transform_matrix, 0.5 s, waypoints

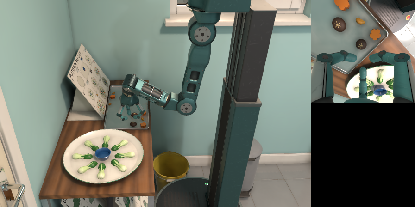R 379 -93 63, 0 1 -100, -20 98 1, 35, tips 0 -26 137, 22 13 136, -22 13 136. Base. Camera 300 1148 935, -3 -84 -54, -100 3 1
matrix: -0.980 -0.198 -0.001 0.379 -0.198 0.980 0.013 -0.093 -0.001 0.013 -1.000 0.063; gripper: 0.035; thumb: 0.000 -0.026 0.137; index: 0.022 0.013 0.136; middle: -0.022 0.013 0.136
base: 0.000 0.000 0.000

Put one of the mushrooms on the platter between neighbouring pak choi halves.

matrix: -0.982 0.190 -0.002 0.363 0.190 0.982 0.000 -0.194 0.002 0.000 -1.000 0.056; middle: -0.023 0.013 0.136
